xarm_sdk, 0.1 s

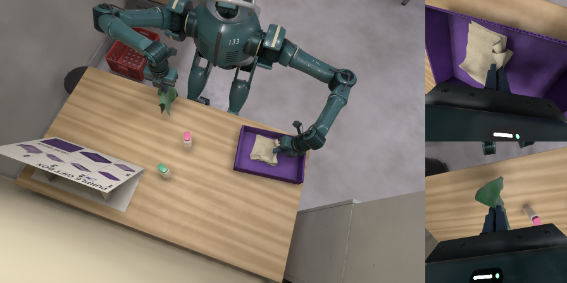R 402 -132 1023, 0 0 -100, -5 100 0, 3. L 429 383 853, 6 -40 -91, -11 91 -41, 3. Base. Camera 860 174 1883, -34 -6 -94, -32 95 5
right.set_servo_cartesian([402.1, -132.3, 1023.2, 179.9, -0.2, -176.9])
right.set_gripper_position(22)
left.set_servo_cartesian([429.1, 382.5, 853.2, -156.1, 0.7, -172.9])
left.set_gripper_position(25)
base.move(0.0, 0.0, 0.0)

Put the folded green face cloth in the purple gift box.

right.set_gripper_position(0)
left.set_servo_cartesian([428.7, 384.6, 853.3, -156.4, 0.7, -172.9])
left.set_gripper_position(7)
base.move(0.0, -0.2, 0.0)
